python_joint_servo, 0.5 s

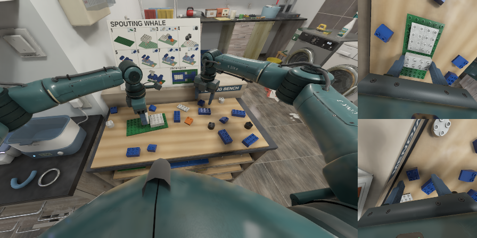R joints 86 28 -91 62 -92 86 -101, 591 -205 60, 0 1 -100, -70 -71 -1, 70. L joints 85 27 -90 88 86 -88 -20, 495 97 69, 0 0 -100, -99 -14 0, 62. Torso joints 398. Base. Head -7 48. Camera 108 -10 464, 66 -9 -74, -13 -99 0
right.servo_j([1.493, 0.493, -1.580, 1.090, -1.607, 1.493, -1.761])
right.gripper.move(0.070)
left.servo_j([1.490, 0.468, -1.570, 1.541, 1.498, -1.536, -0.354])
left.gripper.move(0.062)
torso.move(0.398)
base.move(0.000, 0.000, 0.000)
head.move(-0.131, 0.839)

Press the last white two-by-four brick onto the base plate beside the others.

right.servo_j([1.490, 0.487, -1.586, 1.087, -1.615, 1.490, -1.753])
right.gripper.move(0.038)
left.servo_j([1.475, 0.466, -1.576, 1.538, 1.485, -1.523, -0.353])
left.gripper.move(0.052)
head.move(-0.130, 0.838)
